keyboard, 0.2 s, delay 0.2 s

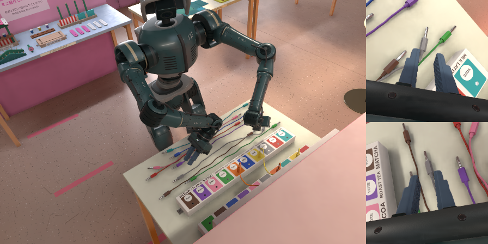R -70 1033 844, -58 71 -40, -52 6 85, 22. L 289 1031 1047, 36 74 57, 92 -16 -37, 23. Base. Camera 1119, -6 68 73, 100 9 0

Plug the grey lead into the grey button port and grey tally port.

R> f5 q1 j1 L> f7 i1 l1
